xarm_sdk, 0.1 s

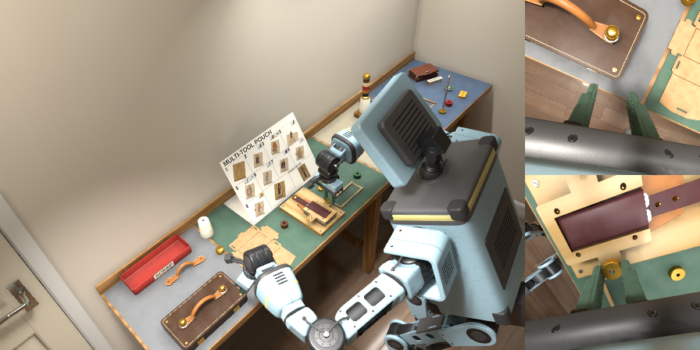R 500 -78 863, -1 -1 -100, 96 -28 -1, 25. L 531 453 932, 35 1 -94, 0 -100 0, 41. Base. Camera -91 1047 2213, 46 -57 -68, -83 -55 -11
right.set_servo_cartesian([500.0, -78.0, 862.8, -179.6, 1.0, 73.7])
right.set_gripper_position(190)
left.set_servo_cartesian([530.8, 452.6, 931.5, -179.7, -20.5, 0.2])
left.set_gripper_position(315)
base.move(0.0, 0.0, 0.0)

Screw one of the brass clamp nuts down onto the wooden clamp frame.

right.set_servo_cartesian([501.7, -73.9, 862.8, -180.2, 0.7, 46.2])
right.set_gripper_position(144)
left.set_servo_cartesian([530.9, 453.3, 930.9, -179.8, -20.5, 0.2])
base.move(0.1, 0.0, 0.0)
